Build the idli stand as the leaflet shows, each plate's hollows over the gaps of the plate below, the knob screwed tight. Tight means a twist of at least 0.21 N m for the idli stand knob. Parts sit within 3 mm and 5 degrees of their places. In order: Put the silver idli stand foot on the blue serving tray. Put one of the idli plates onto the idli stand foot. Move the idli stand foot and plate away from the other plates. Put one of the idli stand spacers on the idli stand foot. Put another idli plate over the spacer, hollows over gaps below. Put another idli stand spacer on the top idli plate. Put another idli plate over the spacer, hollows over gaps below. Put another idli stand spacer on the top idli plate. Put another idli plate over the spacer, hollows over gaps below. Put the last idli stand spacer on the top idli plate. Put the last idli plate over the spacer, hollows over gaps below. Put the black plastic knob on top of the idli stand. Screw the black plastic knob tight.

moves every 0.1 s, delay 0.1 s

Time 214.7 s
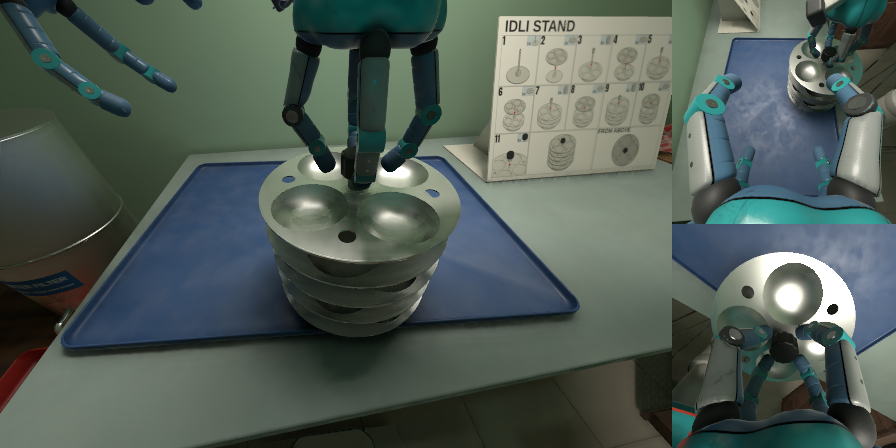C541 R507521292500600500600500503037t500475624i525500623m500525623r475500623e579468305 L460503316578562507550444434114t500564623i563500623m500436623r436500623e371462258 E494542

Rt500506500i495500500m500495500r505500500
Rt500501500i495500500m500499500r505500500
Rt500503499i498500499m500498499r502500499
Rt500511495i487500494m500485494r514500494
Rt500519490i476500486m500474486r525500486
R501500499t500524486i470500480m500468480r531500480
R501502499t500523486m500469480
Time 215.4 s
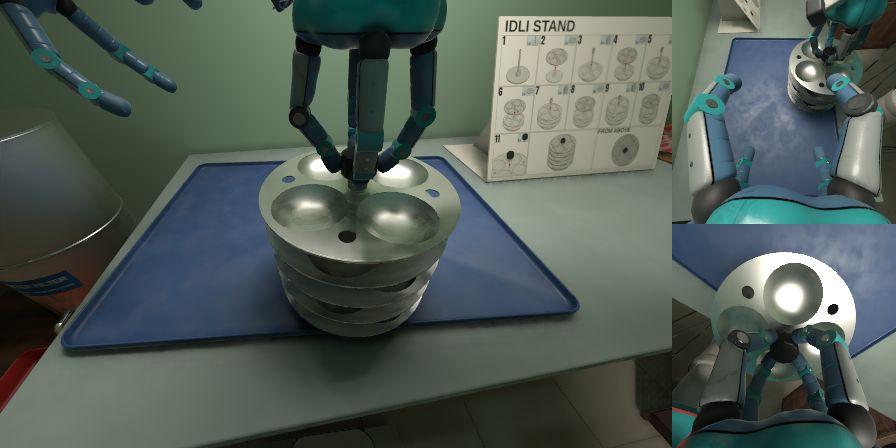C541 R507521292500600500600500502026t500481623i519500623m500520623r480500623e579468305 L460503316578562507550444434114t500564623i563500623m500436623r436500623e371462258 E494542

R501504499500504500500i471500482m500470481
R501505499500522500500r529500481
R501505500500542500500t500522487
R501505499500551500500
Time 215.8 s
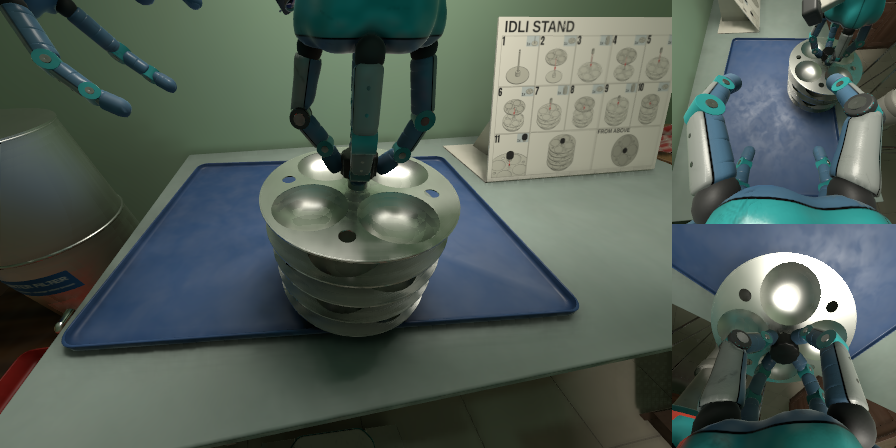C541 R507521292499600500599501489025t500482623i519500622m500520623r481500622e579469305 L460503316578562507550444434114t500564623i563500623m500436623r436500623e371462258 E494542

R501505499500553500500
R501505499500554500500
R500505499500554499500e498504500
R500505499500554500500e498504500
